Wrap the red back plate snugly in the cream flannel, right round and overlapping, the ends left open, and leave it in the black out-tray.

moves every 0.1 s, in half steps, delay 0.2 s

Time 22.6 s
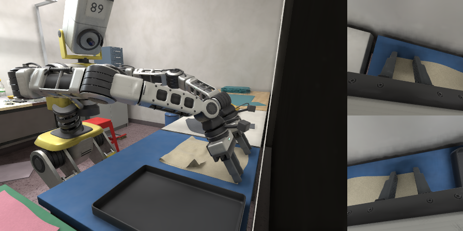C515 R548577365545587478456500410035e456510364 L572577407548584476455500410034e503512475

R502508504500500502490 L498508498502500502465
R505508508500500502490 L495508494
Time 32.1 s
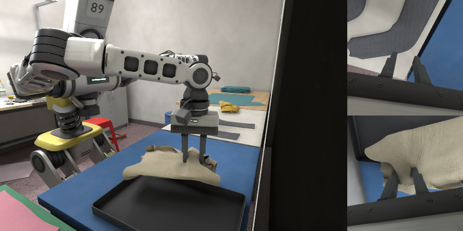C515 R513558353500600500402500520030e442493346 L532547471500600500465500406034e492488532

R496524426498536500500
R498556442500524500500
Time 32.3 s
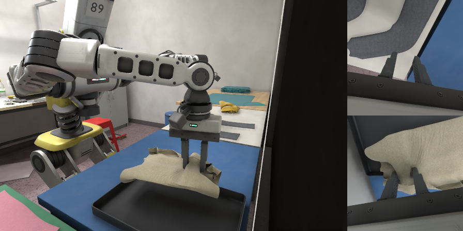C515 R512559343500600500407500537030e440495344 L532547471500600500465500406034e492488532

R498580462500512500500
R500576482
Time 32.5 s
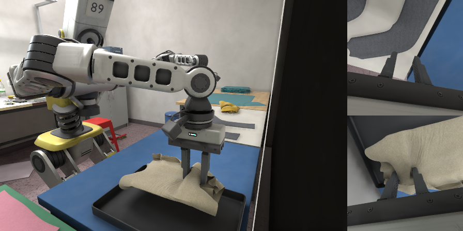C515 R512562337500600500411500545030e440496343 L531547471500600500465500406034e492488532

R499550494
R500524500
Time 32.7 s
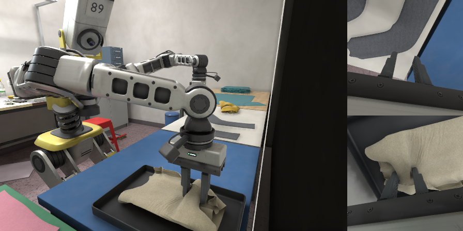C515 R512571334500600500412500548030e441501343 L532547471500600500465500406034e492488532

hold
hold
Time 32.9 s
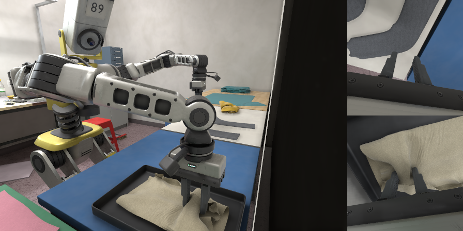C515 R512576334500600500412500548030e442505343 L531547471500600500465500406034e492488532

R500502500500500500522
R500500500
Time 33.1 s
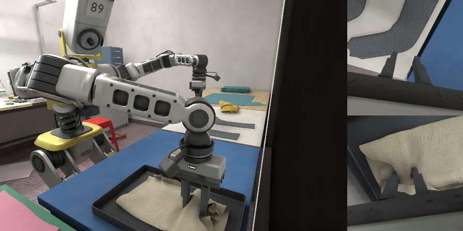C515 R512576334500600500412500548030e442505343 L531547471500600500465500406034e492488532

hold
R500492500
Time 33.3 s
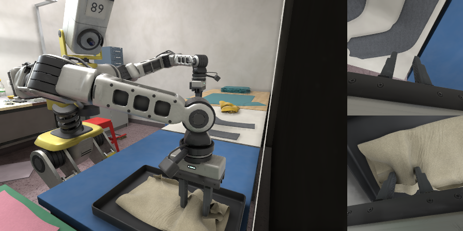C515 R512576333500600500412500548052e442505343 L531547471500600500465500406034e492488532

R500470500
R500444500
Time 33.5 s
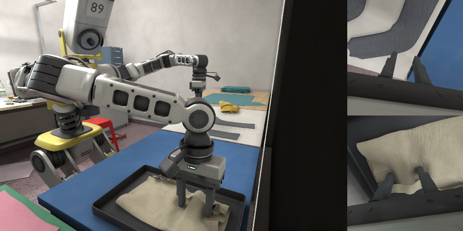C515 R512575333500600500412500548052e442505343 L531547471500600500465500406034e492488532

R494422505
R485412508
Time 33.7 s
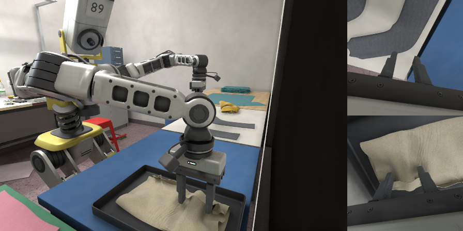C515 R512572333500600500412500548052e441504343 L532547471500600500465500406034e492488532

R465416516
R446426526e447438471
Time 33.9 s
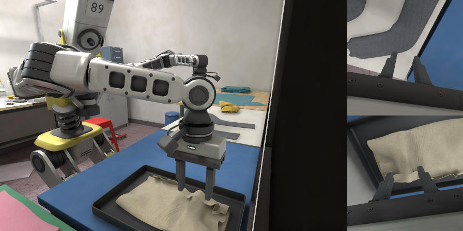C515 R511563334500600500412500548052e440500342 L532547471500600500465500406034e492488532

R435434531
R431442533
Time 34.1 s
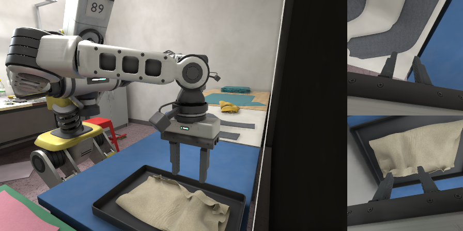C515 R505552337501600500412501548052e433490338 L532547471500600500465500406034e492488532

R439454529
R454464523
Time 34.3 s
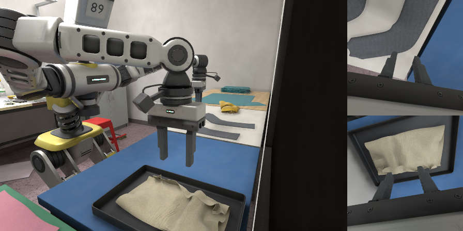C515 R498546340501600500412501548052e426485335 L531547471500600500465500406034e492488532

R475480513
hold
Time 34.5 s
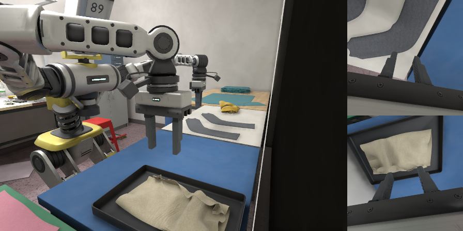C515 R493543342501600500412501548052e423484334 L531547471500600500465500406034e492488532

hold
R500502500
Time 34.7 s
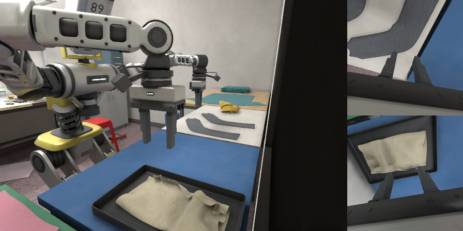C515 R491541343500600500412501548052e420482333 L531547471500600500465500406034e492488532

hold
hold
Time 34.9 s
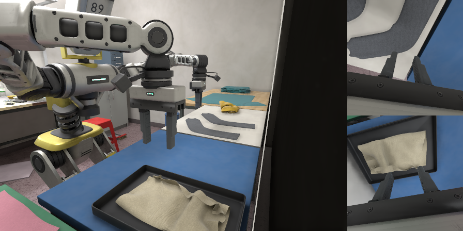C515 R491541343500600500412500548052e420482333 L532547471500600500465500406034e492488532

hold
hold
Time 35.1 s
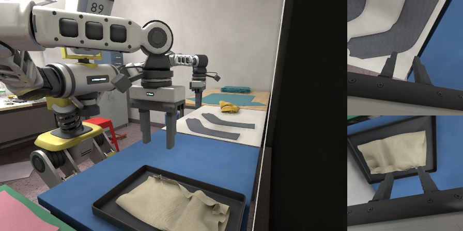C515 R491541343500600500412500548052e420482333 L531547471500600500465500406034e492488532

hold
hold
